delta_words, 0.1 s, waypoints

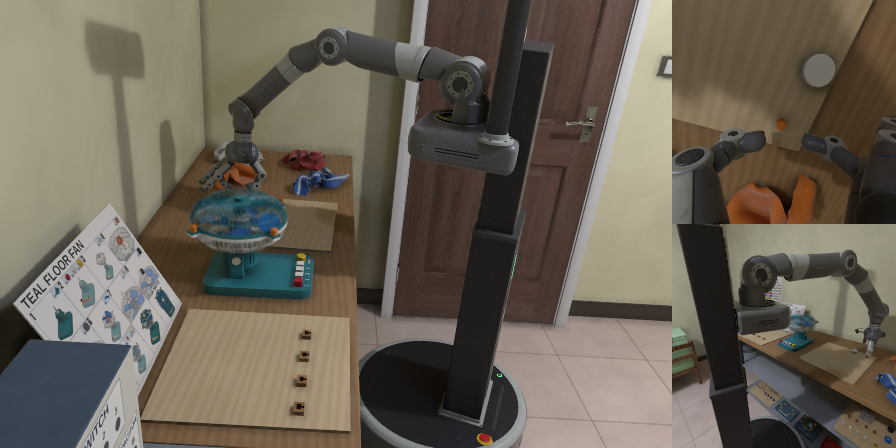R -291 751 1870, -7 100 -1, -97 -7 -24, 42, tips 0 -34 157, 30 123 159, 0 32 160, -30 125 157. Base. Camera 805, 2 42 91, 100 -6 0

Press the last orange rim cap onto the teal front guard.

R down 23 near 2 tipaway 0 close 24t500513500i500503497m500488500r500501500 B500500501
